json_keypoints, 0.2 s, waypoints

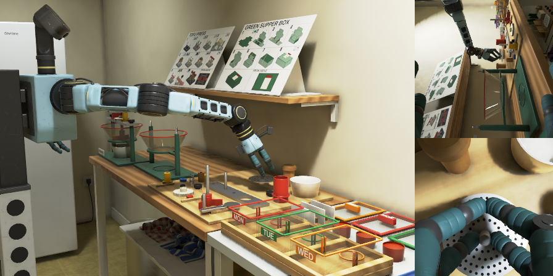R 626 -535 84, 43 -26 -87, -50 -86 1, 0, tips 18 -5 131, 19 8 131, -19 13 131, -19 -11 131. L 164 235 155, 21 -98 3, 3 -3 -100, 112, tips 19 66 131, 19 -66 131, -19 -66 131, -19 66 131. Base. Camera -420 -1678 448, 57 81 -16, 82 -57 -1
{"right": {"points": [574.4, -504.3, 188.2, 631.0, -526.3, 84.2, 620.9, -543.6, 84.3], "thumb": [18.3, -4.6, 130.7], "index": [18.6, 8.3, 130.8], "middle": [-18.6, 12.9, 131.1], "ring": [-18.6, -11.5, 131.0]}, "left": {"points": [139.1, 351.8, 151.2, 166.5, 232.8, 89.2, 162.4, 236.3, 220.8], "thumb": [18.6, 66.1, 131.0], "index": [18.6, -66.1, 131.1], "middle": [-18.6, -66.1, 131.1], "ring": [-18.6, 66.1, 131.0]}, "base": [0.0, 0.0, 0.000]}

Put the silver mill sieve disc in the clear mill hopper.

{"right": {"points": [567.4, -453.7, 221.6, 623.6, -475.7, 117.4, 613.5, -493.0, 117.5], "thumb": [18.3, -1.9, 129.5], "index": [18.6, 3.8, 128.9], "middle": [-18.6, 8.1, 129.7], "ring": [-18.6, -6.1, 128.9]}, "left": {"points": [138.9, 352.1, 151.2, 166.3, 233.2, 89.2, 162.2, 236.5, 220.8]}}
